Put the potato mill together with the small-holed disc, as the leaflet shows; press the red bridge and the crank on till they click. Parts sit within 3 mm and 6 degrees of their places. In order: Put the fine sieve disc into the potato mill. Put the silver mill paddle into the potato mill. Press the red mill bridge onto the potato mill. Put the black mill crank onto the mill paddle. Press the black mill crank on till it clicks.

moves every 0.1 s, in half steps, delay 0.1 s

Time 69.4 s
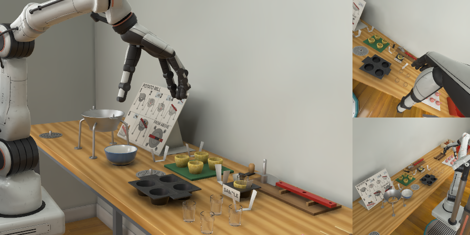C511 R483549564500600500588500548136t521485675i530648677m506649678r482650673l460647646e379516604

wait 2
Ri501500500m501500500r500485502l500497502
Ri503500500m502500500r501441491l502469509
Rm503500500r502416458l509424494
Ri503501500r503429424l511414454
Rr501468434l507445436
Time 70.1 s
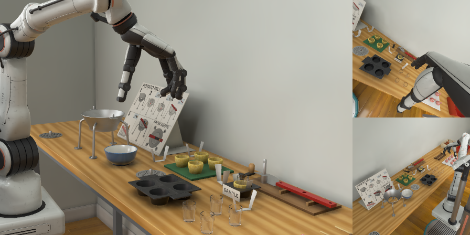C511 R483549564500600500588500548136t521485675i533648677m508649678r484573647l466589650e379516604

Rr501494465l501486451
Rl500502478
Ri500499500r501500497l501501492
R515498508t500506502i500494501m500494500l501500495
R539496517t500511502i500489501m500488500
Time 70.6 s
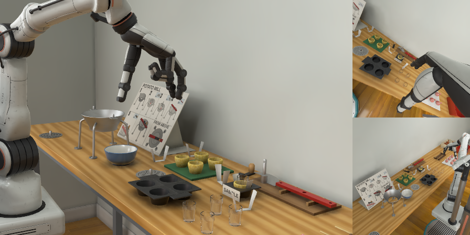C511 R483549564500600500588500548136t521484675i534645678m509649678r486557594l470555587e379516604

R547508541500498500500t500511501i500493499m500488500
R537524574t500511500m500488500
R520538594499498498500t500509499i500494498m500488500
R508544601499498498500t500511500i500489500m500488500
R499548599t500512500i500488500m500488500
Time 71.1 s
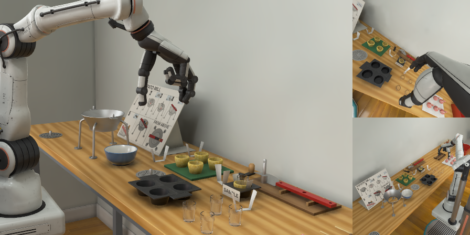C511 R492555581499600500587501549107t522502677i533631678m509629678r486557594l470555585e379516605

R494548599501498497500t500512500i500487500m500488500
R490550598t500510500i500488500m500488500
R489552596501498497500t500510500i500488500m500488500
R487552595501498497500t500510500i500488500m500488500
R486554597t500510500i500488500m500488500
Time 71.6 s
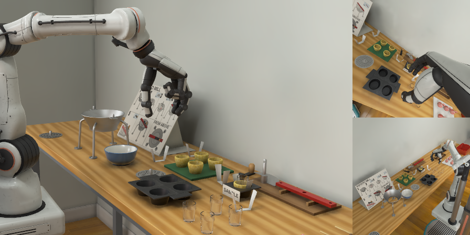C511 R491569607499600499586501551071t522519677i533611678m509610678r486557594l470555585e367516610

R485554595501498497500t500509500i500488500m500488500
R484556594t500510500i500489500m500495500
R482558592502498499500t500510500i500495500m500495500
R482560592t500499500i500499500m500499500
R484560592504498499500t500502499i500497499m500494499r500501498l501500498
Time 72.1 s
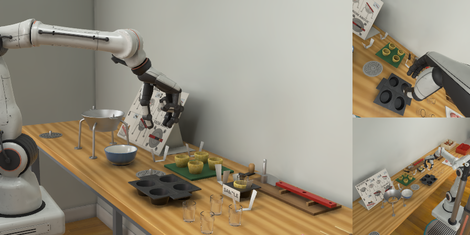C511 R487585635499600498585501552041t522534677i533596678m509597678r486557594l470555585e359518607

R481560590t500502500i500498500m500498500r500501500l501500500
R481562588502498499500t500505500r500500501
R481564588501498497500t500504500l500500501
R482566586t500502500i500499500m500499500
R481568582504498499500t500505499i500497499m500497499r500500497l500500498
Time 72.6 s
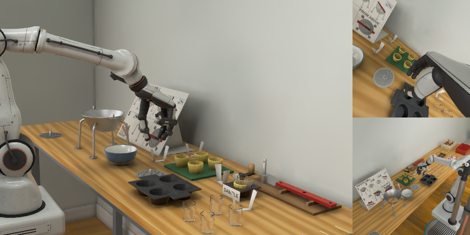C511 R483601657500600498585501553037t522537677i534594678m509594678r486557594l470555585e361517604

R481572578t500501500i500499500m500499500r500500499l501500500
R483574569t500501500i500501500m500501500r500500501
R486566553r500500502l500500501
R490556533
R493536517
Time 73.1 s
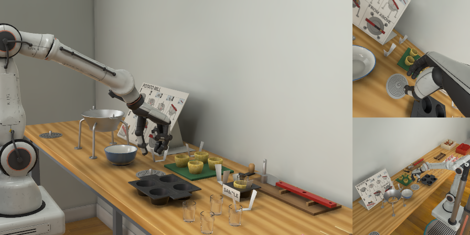C511 R479619675500600499584501554034t522538676i534594678m509594678r486557594l470555585e370516605

R497516503
hold
hold
hold
hold
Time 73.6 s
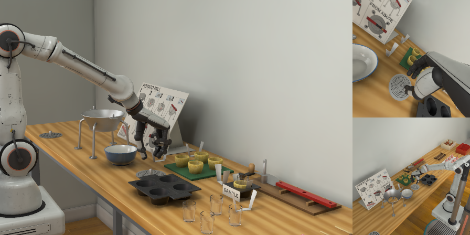C511 R479623676500600500584500554034t522538676i534594678m509594678r486557594l469555585e372516606

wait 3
R497522497t500503500i500497500m500497500
R497544497t500505500i500496500m500495500
R497550497i500496500
R499542498t500504500i500496500m500496500
R497538499t500499500i500501500m501500500
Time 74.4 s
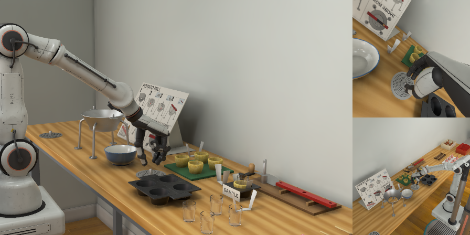C511 R478630676500600500584500554026t522543676i534591678m509590678r486557594l469555585e375516608

R500532500t500503499i500498499m500498499r500500498l501500499
R499518498t499501500i500498500m500499500r500501500l501500500
Rt500501500i500499500m500499500r500501500
Rt500504500i500499500m500498500r500500498l500501498
R500498500t500506498i500498499m500497499r500500496l501500496
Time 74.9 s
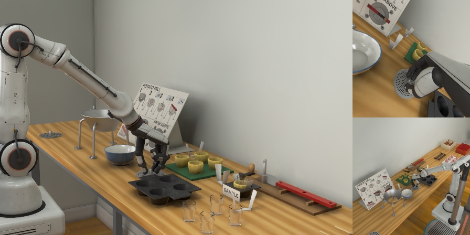C511 R478637676500600500584500554022t521545676i534588678m509588678r486557594l470555584e378516610

Rt500503500i500496500m500497500r500500501l500500501
Rt500501501i500497501m500496501
R500500500i500498501
Rt500502500i500496500m500496500
Rt500504500i500495500m500495500
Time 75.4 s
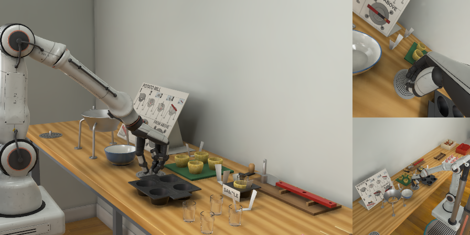C511 R478637676500600500584500554014t522549677i534585678m509583678r486557594l470556585e378516610

Rt500504500i500495500m500495500
Rt500504500i500495500m500495500
Rt500501500i500494500m500495500
Rt500499500i500494500m500500499
Rt500503499i500499499m500498498r500500499l500500499
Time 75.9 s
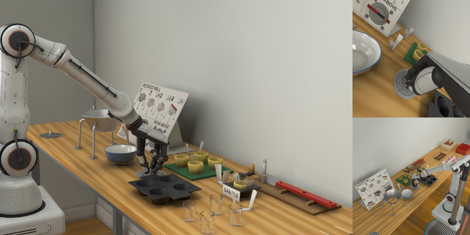C511 R478637676500600500584500554004t522552677i534577678m509577679r486557594l470556585e378516610

Rt500508498i499500499m500497498r500500496l501500497
R499498498t500507498i499502499m500497499l501501496
R499486498i499500500r500500496l501501496
R500470500i500498499r500500496l501501496
R500456500r500500496
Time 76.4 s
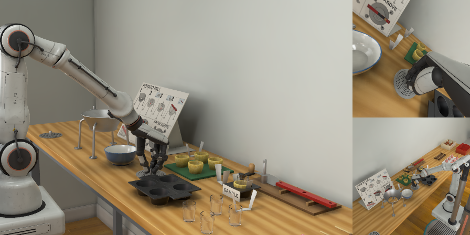C511 R478636676500600500584500554002t522554676i533577678m509577678r486557590l470556581e378516610

R497448499t499503499r500501496l500500497
R499434498t499504499m500496499r499501496l500501497
R499426498t499505499l500501497
R500436500t499507498m500496498r499501497l500501497
R500450500r500501497l500501497
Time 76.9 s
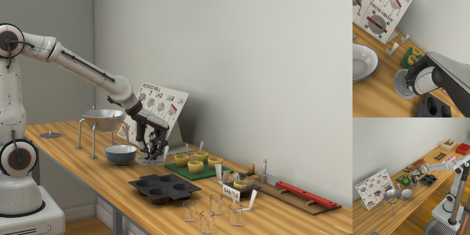C511 R478621676500600500584499554002t522553676i534576677m509577678r486558584l470558576e370516605

R500474500i499498500m499495498
R499492498r500502498l500501498
hold
hold
R490474514
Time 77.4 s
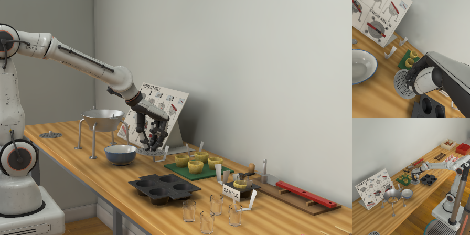C511 R478615676500600500584500554001t522554676i533576678m509576678r486560580l469559573e368516604

R475452533
R460438553499500498500
R452440566499500498500t500507498m500496498r500501499
R446440574501500497500
R444442579
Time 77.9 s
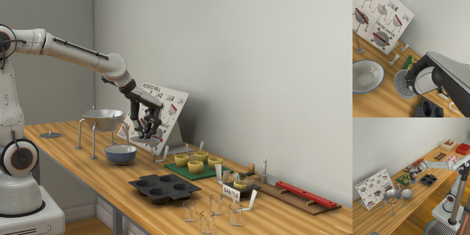C511 R471603687501600500584499554001t522554676i533576678m509576678r486561580l469559572e366517601

R442448580502500499500
R442452580502498499500
R441456583502498499500
R441458583
R439462585502500499500
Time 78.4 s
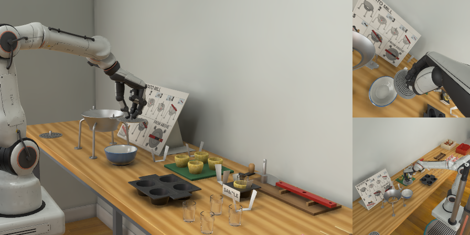C511 R455589709504600501584496554001t522554676i533576678m509576678r486561580l469559572e370517601

R439466585504500499500
R438472586
R438478586502498499500
R438486588502498499500
R436496588
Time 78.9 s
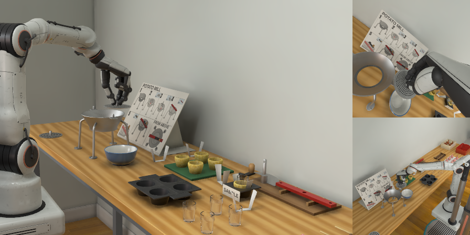C511 R438581733506600502584494553001t522554676i533576678m509576678r486561580l469559572e376516612

R439514585502500499500
R442532580
R453558564
R466572545504498501500
R482570523
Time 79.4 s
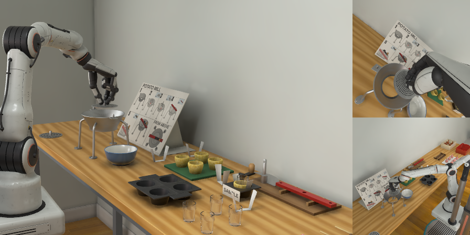C511 R422588755507600501584493553001t522554676i533576678m509576678r486561580l469559572e378519630

R492554507
R499530498
hold
R501496497
hold
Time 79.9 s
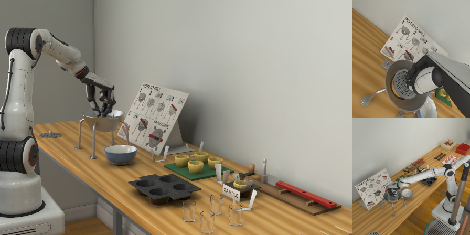C511 R420600759507600503584493554001t522554676i533576678m509576678r486561580l469559572e377520633

R501500497
R504512499
R504524499
R504530499
R502526499
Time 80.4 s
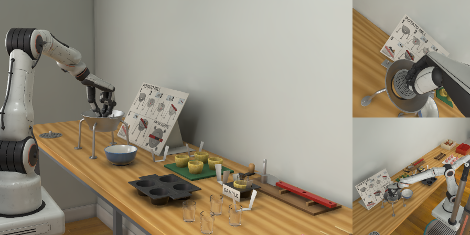C511 R420603759506600503584493554001t522554676i533576678m509576678r486561580l469559572e378520634

R502522499
R501520497
R501518497
R499516498
R499510498
